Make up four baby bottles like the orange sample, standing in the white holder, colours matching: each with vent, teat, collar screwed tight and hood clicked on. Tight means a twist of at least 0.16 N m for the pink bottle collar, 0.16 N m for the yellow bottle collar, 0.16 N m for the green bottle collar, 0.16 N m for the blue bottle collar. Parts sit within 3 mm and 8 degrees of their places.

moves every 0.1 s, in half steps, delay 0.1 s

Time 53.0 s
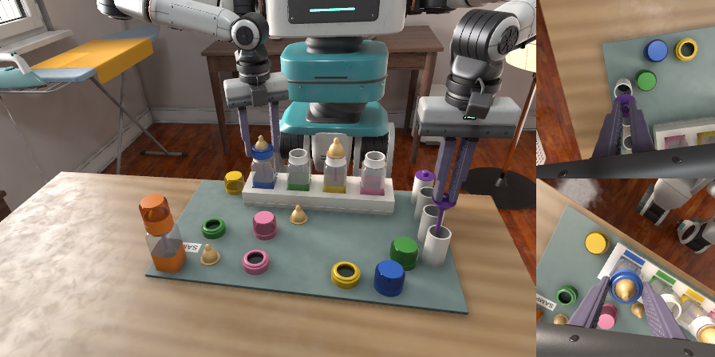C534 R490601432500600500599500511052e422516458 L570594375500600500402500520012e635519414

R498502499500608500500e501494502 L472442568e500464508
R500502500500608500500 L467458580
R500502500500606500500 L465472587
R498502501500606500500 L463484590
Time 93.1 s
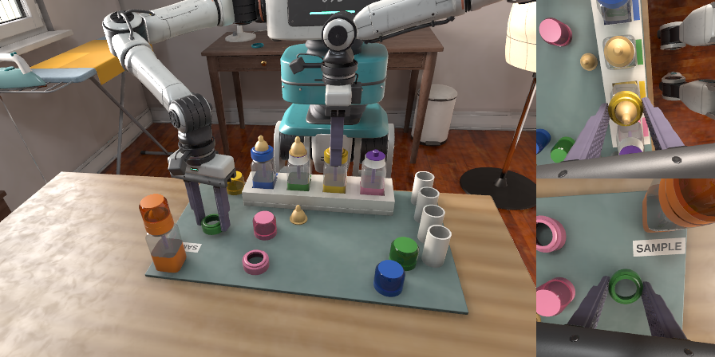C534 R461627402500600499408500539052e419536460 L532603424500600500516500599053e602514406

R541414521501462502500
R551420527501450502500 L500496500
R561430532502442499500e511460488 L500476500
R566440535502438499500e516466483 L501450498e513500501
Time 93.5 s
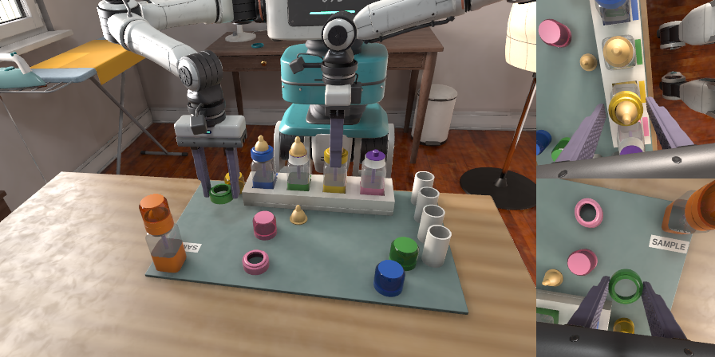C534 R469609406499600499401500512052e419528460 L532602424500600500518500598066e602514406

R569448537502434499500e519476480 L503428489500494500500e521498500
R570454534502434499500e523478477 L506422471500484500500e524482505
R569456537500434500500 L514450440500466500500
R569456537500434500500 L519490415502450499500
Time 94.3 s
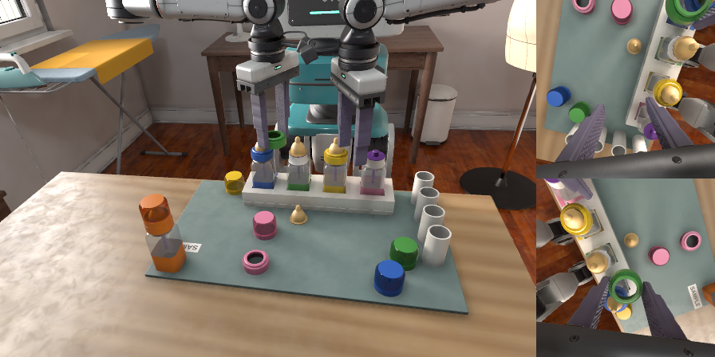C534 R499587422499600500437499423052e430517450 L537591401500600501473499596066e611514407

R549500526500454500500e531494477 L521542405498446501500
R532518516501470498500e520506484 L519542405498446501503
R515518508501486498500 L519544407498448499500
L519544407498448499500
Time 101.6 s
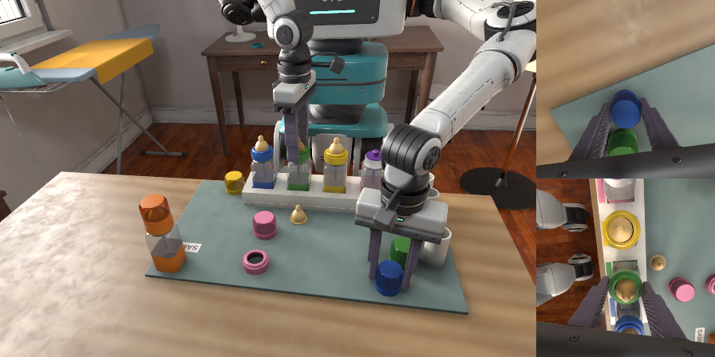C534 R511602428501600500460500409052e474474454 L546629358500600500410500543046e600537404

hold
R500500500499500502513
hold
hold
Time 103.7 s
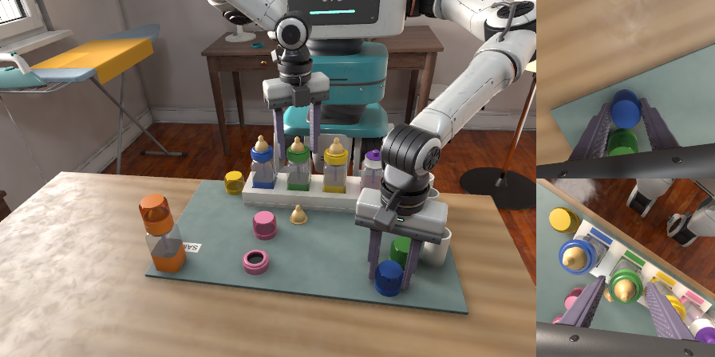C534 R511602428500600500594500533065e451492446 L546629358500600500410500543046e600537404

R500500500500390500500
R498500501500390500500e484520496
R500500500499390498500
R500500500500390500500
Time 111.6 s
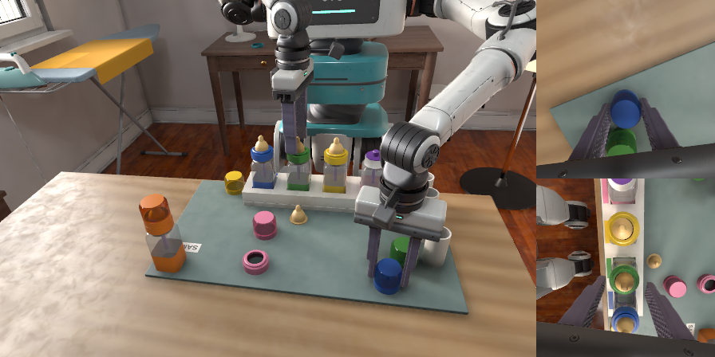C534 R509593428500600500469500405064e470471458 L545628359500600500410500543046e600537404

R437468485500406500500 L456448558
R431492484502396499500e373568499 L446446572
R429500485500392500500e373586501 L443446577
R428500481498392501500e399574512 L441448577
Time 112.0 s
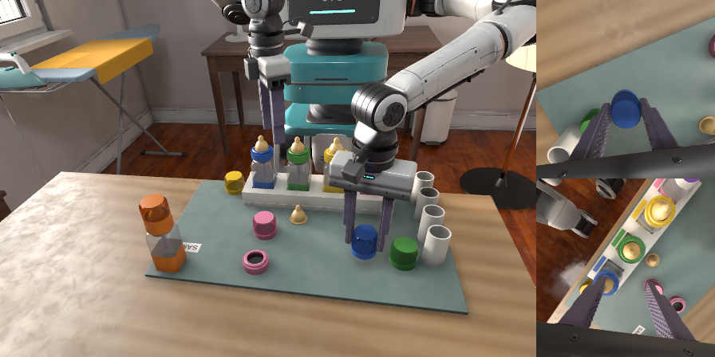C534 R496587425501600500539500408064e446478461 L535616372500600499410500543046e601529404

R430498482499392502500e418570517 L443448577
R430498482499392502500 L443450577
R429498483501392502500 L443452577
R429498483500392500500 L441450577
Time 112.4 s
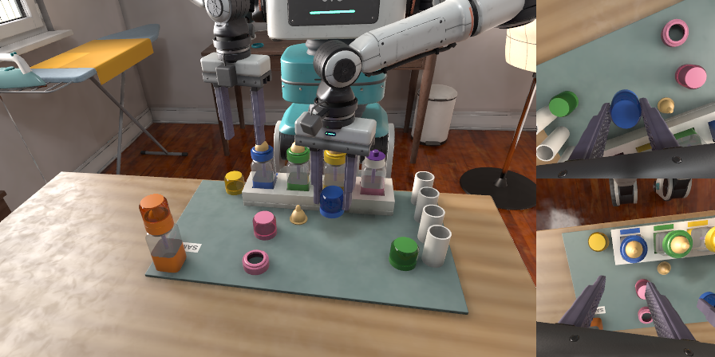C534 R480587421500600500594500465064e427494465 L523605389500600500410500543046e596522404

R430498482500392500500 L441450577
R429498483498392501500e469528530 L443450577
R430498482498390501500e475522528 L443450579
R430498482499390502500 L443450577
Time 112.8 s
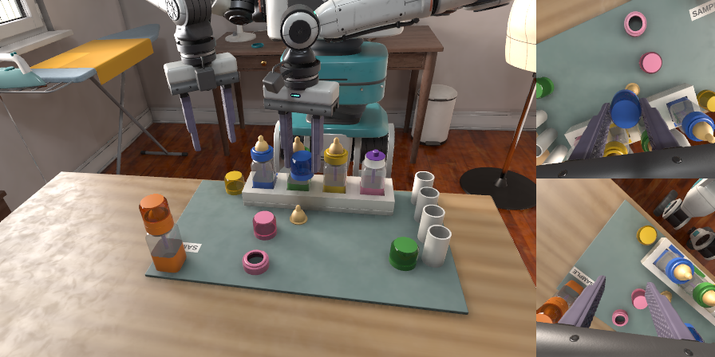C534 R464586417501600500590499544064e418502472 L510594406500600500410500543046e586516407

R431498484501392502500 L441452577
R429498483501392502500 L441456577
R430498482500392500500e487518518 L440462580
R440498486500404500500e490512515 L447480569
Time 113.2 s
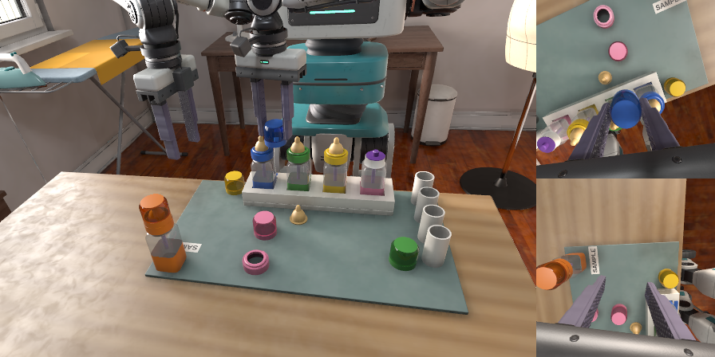C534 R449586413500600500529500596064e413508477 L497584423500600500410500543046e573510411

R451498489498424501500e493510510 L462508548
R469500492499452502500 L481518526
R488500495501480502500 L493512510
hold
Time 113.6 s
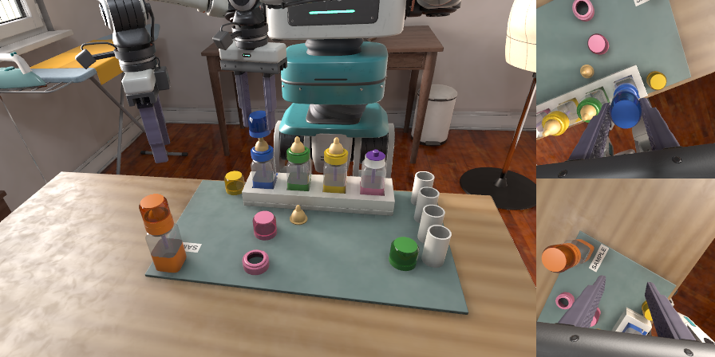C534 R440585411500600500481500598064e411510480 L490585432500600500410500543046e563509416

hold
hold
L500518500
L502538499
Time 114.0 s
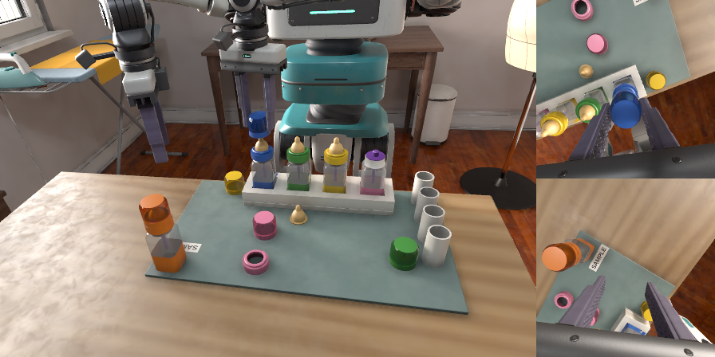C534 R440585411500600501481499598064e411510479 L490585432500600500410500543046e563510416

L500546500
L500544500
L500536500
L501528502
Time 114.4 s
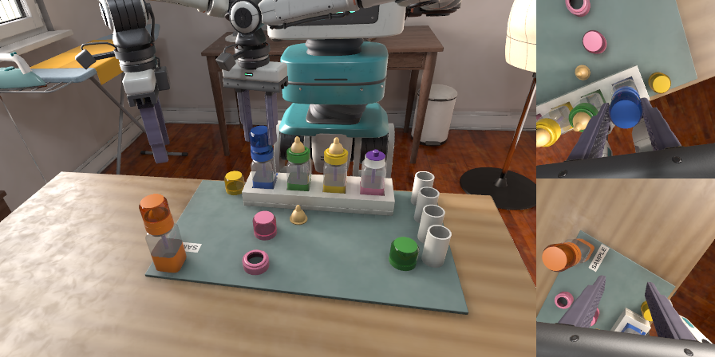C534 R440585411500600500481500598064e411510479 L490595432500600500410500543049e562514415

L502530499
R498502499 L502538499
L501530502
hold
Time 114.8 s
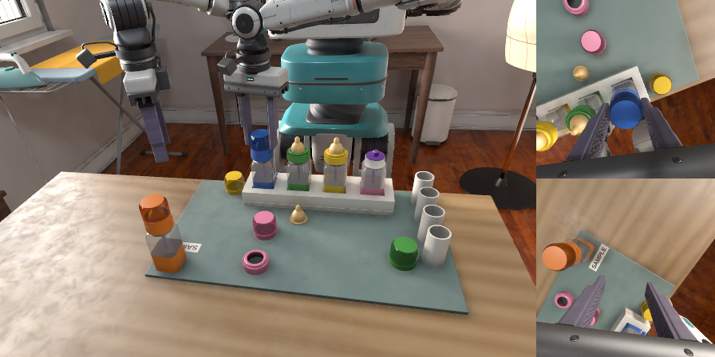C534 R440585411500600500481500598064e411510479 L490596432500600499410500543050e562515415

L500518500
L500508500
L500498500
L500490500
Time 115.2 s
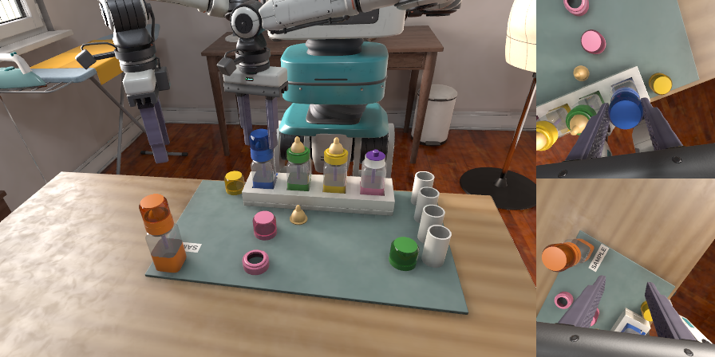C534 R440585411500600501481499598064e411510479 L490596432500600499410500543050e562515415

L501488502
hold
hold
hold
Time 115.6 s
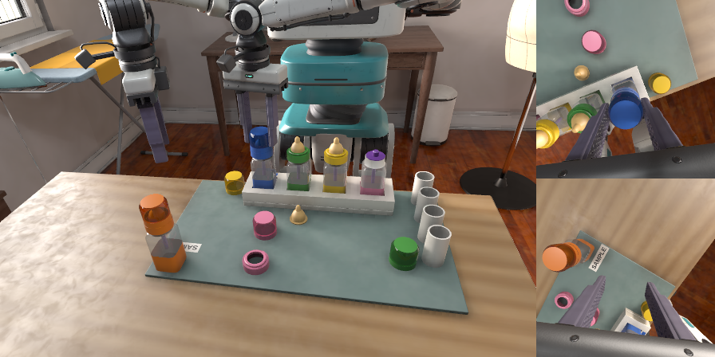C534 R440585411500600500481500598064e411510479 L490595432500600500410500543050e562515415

L500504500
L500510500502500499513e500500500
hold
L500502500500500500500
hold
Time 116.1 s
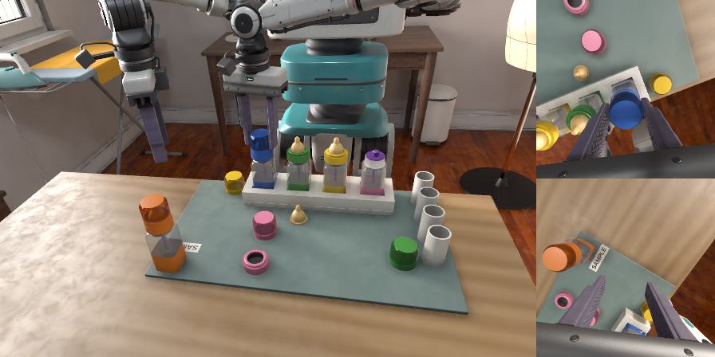C534 R440585411500600500481500598064e411510479 L490596432500600500410500543059e562515415

L500498500
L500486500
L500468500
L500452500
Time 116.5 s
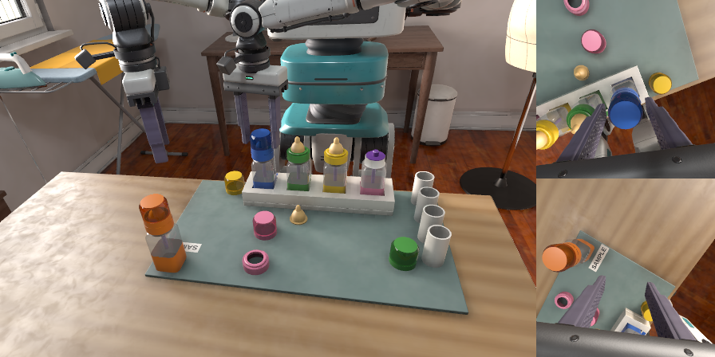C534 R440585411500600501481500598064e411510479 L490595432500600500410500543063e562514415

L505446495
L523462471500494500500
L544482442500488500487
L556500428500486500500
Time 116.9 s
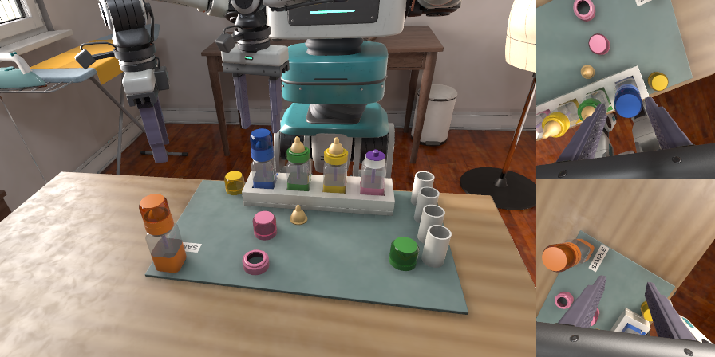C534 R440585411500600500481500598064e411510479 L492585430500600500409500541063e565509415

L558514425500484500483
L552536433501486498500
L544558442501488498500
L530578458500492500500
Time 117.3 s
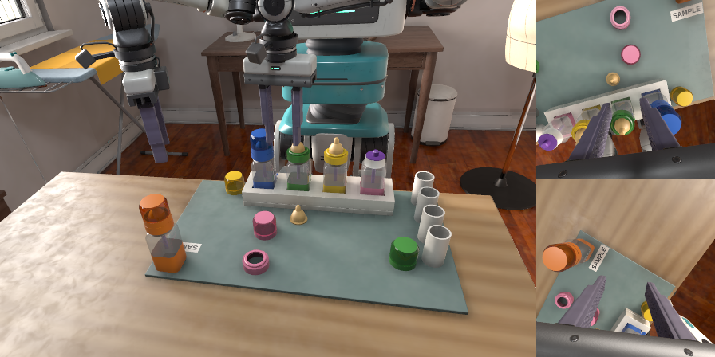C534 R440585411500600500481500598064e411510479 L504588414500600500405500531046e578511409

L518590476498494501500e510536491
L509596489
L503592497
L500574500
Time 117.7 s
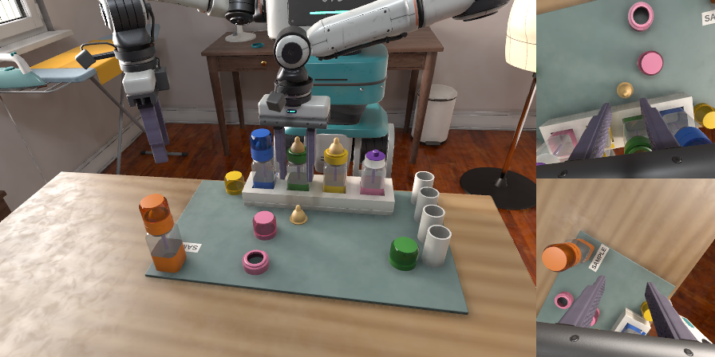C534 R440585411500600500481500598064e411510479 L509607408500600500404500526046e581520407

L498552501
L498528501
L500508500
hold
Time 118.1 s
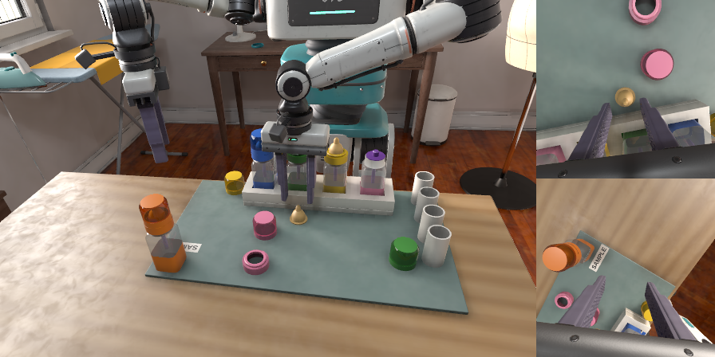C534 R440585411500600500481500598064e411510479 L509619408500600500404500527046e580527406

hold
R512514513 L500524500
R527528528 L500548500
R539544541 L500558500
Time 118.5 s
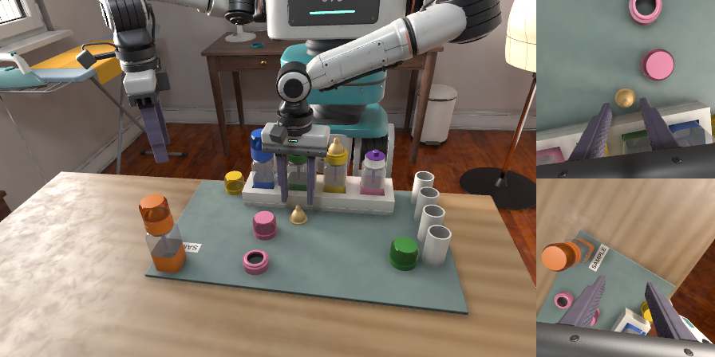C534 R441586412500600500481500598064e411511480 L509621408500600500404500526046e580528406

R550554550500498500503 L500554500500500500477
R553560555 L500534500
R555560555 L500512500
R556558557e499510496
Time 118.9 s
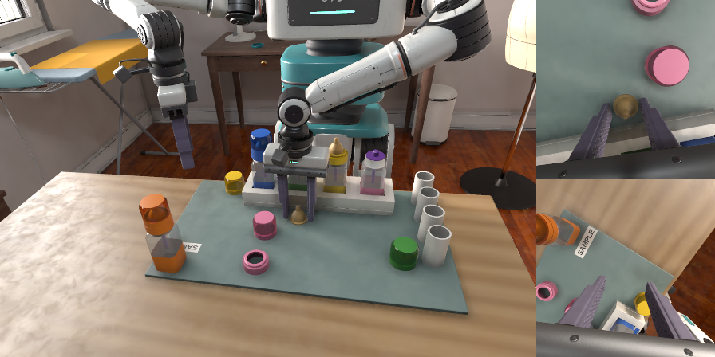C534 R451597422500600500480500598064e409514482 L509632408500600500404500526046e578535407

R556558557e500512492
R553558555e499530488
R550556552e499536484
R541546542e505524480
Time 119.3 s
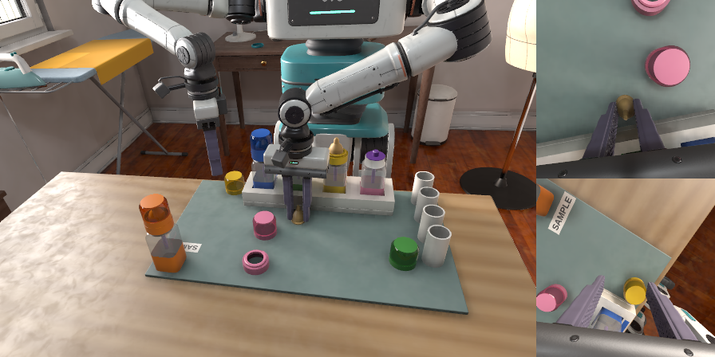C534 R463610434499600500480500598067e409518480 L509632408500600500404500526025e578535407

R532532530
R517516516
L500496500
L500476500
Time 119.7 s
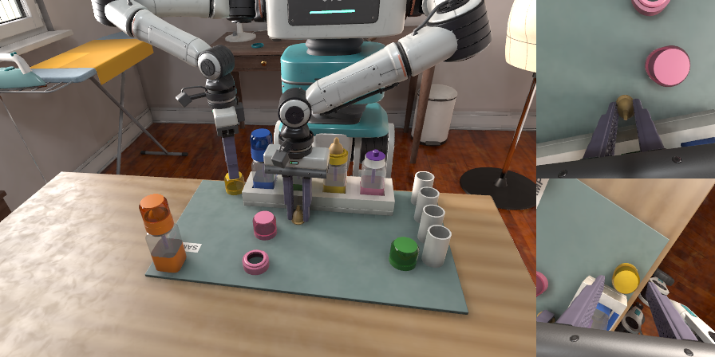C534 R470618441500600500480500598067e410522476 L509632408500600500404500526025e578535407

R498500501 L500452500
L502426499
L504408501
L514400504
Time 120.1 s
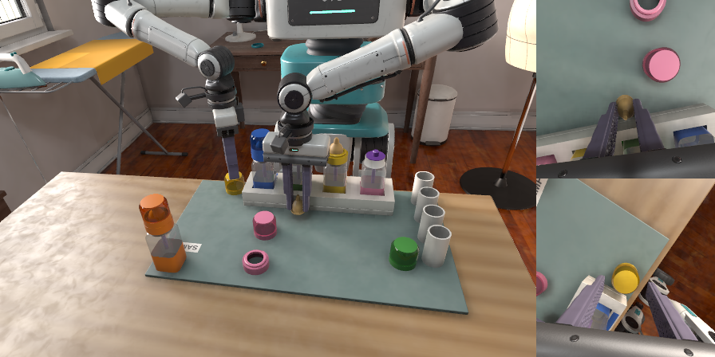C534 R470618441500600500480500598067e410522477 L509622408500600500404500527025e580529406

L527402507
L545412510
L559422516e563444503
L574438520
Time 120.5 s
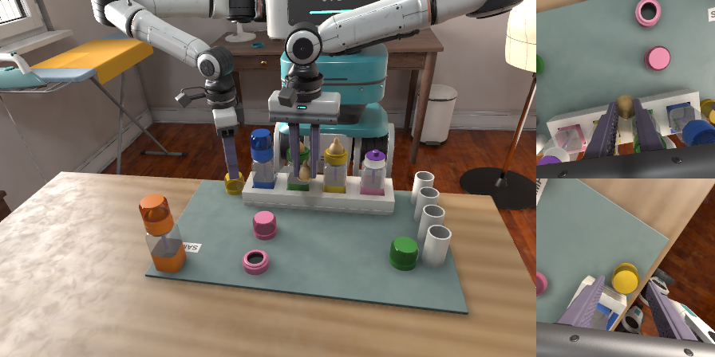C534 R470618441500600500480500598067e410522477 L515601409500600499404500526025e588517406

L583452522
L592466524
L597476526
L597492526
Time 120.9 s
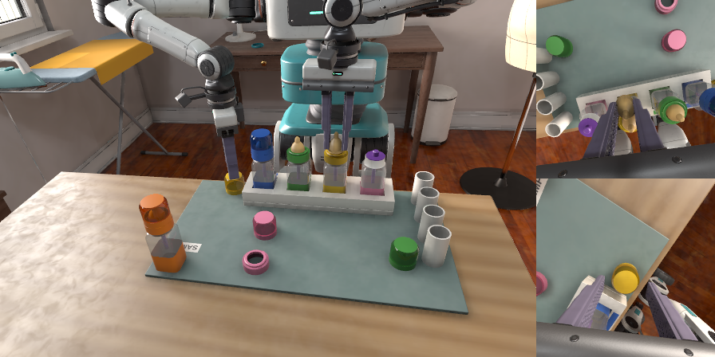C534 R470618441500600500480500598067e410522477 L532590414499600499404500527025e606509408

L592508524
L565526517e558510515
L536536509e524512505
L514526504
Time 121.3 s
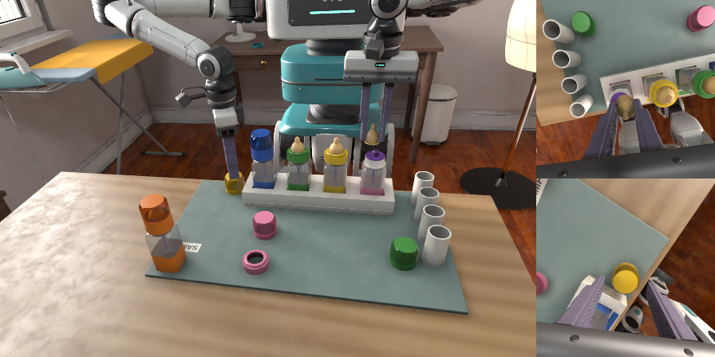C534 R470618441500600500480500598067e410522477 L551591419499600499404499526025e625509412

hold
L500502500
hold
hold
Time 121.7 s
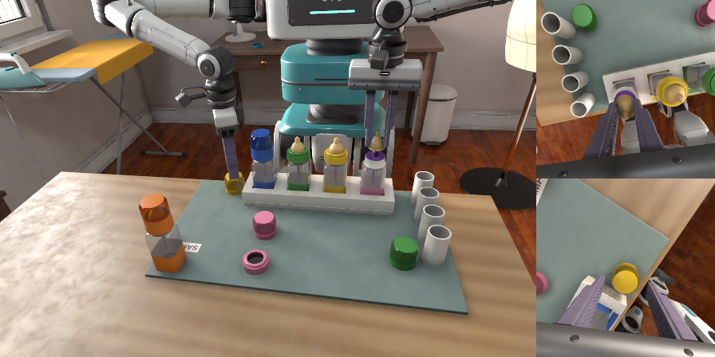C534 R470618441500600500480500598067e410522477 L552594420500600500404500526025e626511412

hold
R502522499 L500512500
R502542499 L500522500
R500552500 L500526500
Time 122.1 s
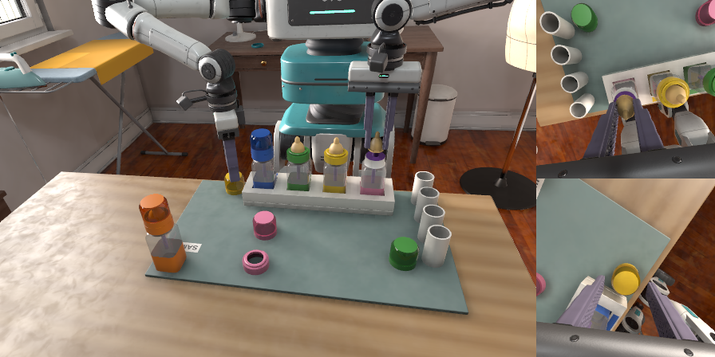C534 R470621441500600501480499598067e410523476 L553596420500600500404500526025e625511411

R500548500e497536497 L500520500
R500530500e495530504 L500518500
hold
R499500498
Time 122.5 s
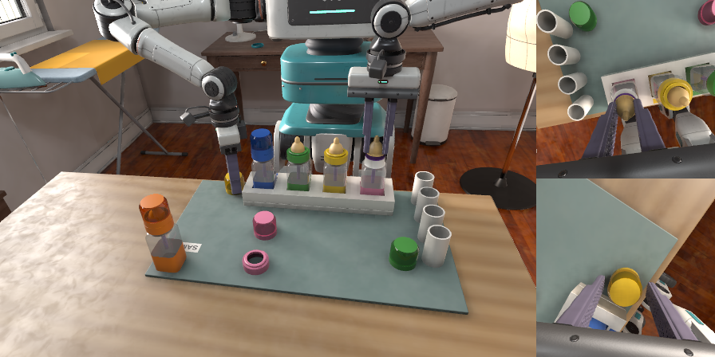C534 R470629442500600501480499598067e410529474 L552599420500600500404500526027e625513411

hold
L501498502500500500505
L500500500
R500500500500500500460 L500500500500500500514
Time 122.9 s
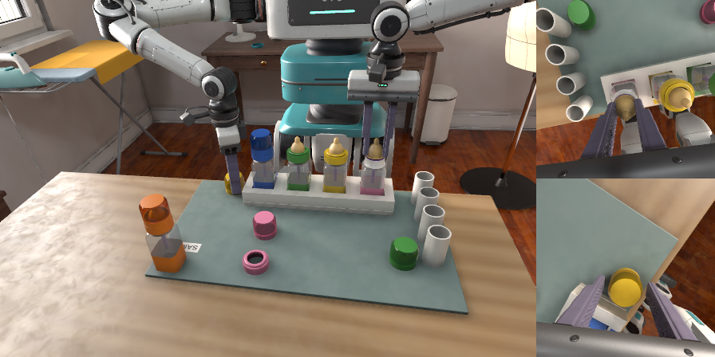C534 R470629441500600500480500598067e410530474 L552599420500600500404500526029e625513410

R500502500500500500460 L500500500
R500502500500500500460
R500500500500500500460
R500500500500500500490
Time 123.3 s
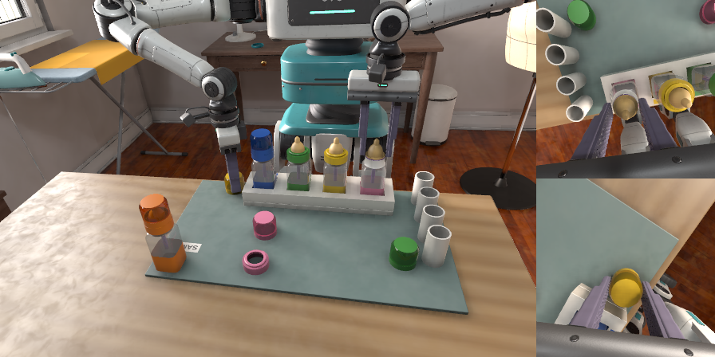C534 R470629441500600500480500598048e410530474 L552599420500600500404500526043e625514410

R500500500500500500490
R500500500500500500490 L502486499
R500500500500500500490 L501460498
L501442481500488500500
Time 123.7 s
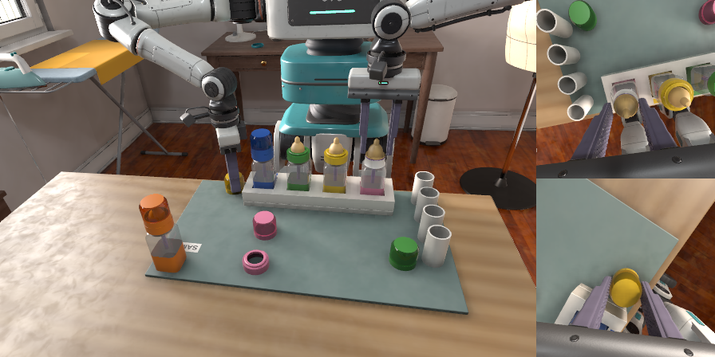C534 R470629441500600500480500598046e410530474 L553597419500600500404500526043e625513411

L503438451500468500500
R500486500 L507462423500452500508e513482511
R500460500 L509502408500442500500
R500430500 L509532400500436500519
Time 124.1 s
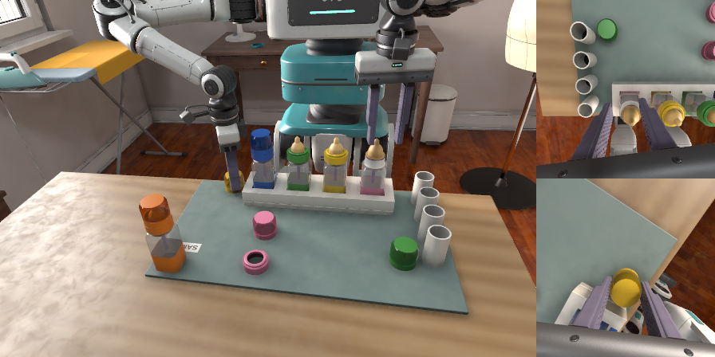C534 R470627442500600500480500598046e410529475 L554587407500600500400500500043e628508413

R500406500 L510544397500434500500
R500394500 L511548399498436501525
R500390500e496452524 L510554404498438499500
R506390498e502452514 L507566415498446499500
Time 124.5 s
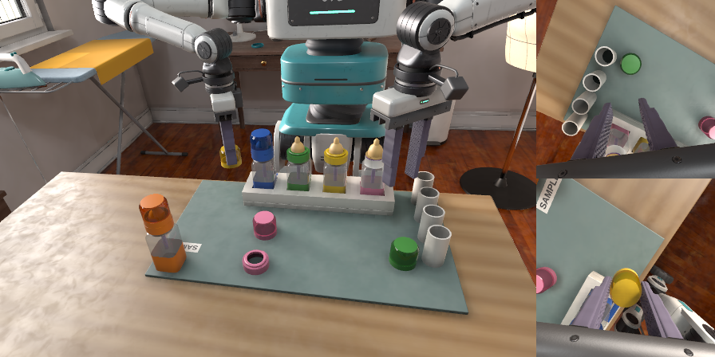C534 R470606441500600500480500598046e408522480 L556597385500600501412500453043e626514411

R513390496e505452505 L504584434498458501500
R531398491502496499500e521450479 L502586458498474501500
R556412484502490499500e534444453 L502574479498488501500
R579436477500486500500 L500550492498496501500
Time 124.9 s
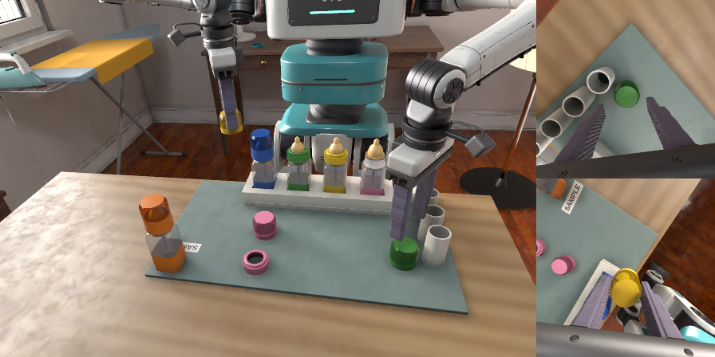C534 R475583440500600500478500598046e410512481 L557613373500600501428501430068e620522407

R596464473500484500500 L499522498
R606488470500484500500
R608504469499484498500e584476409 L501500502498500501500
R610512469499482498500e587482419
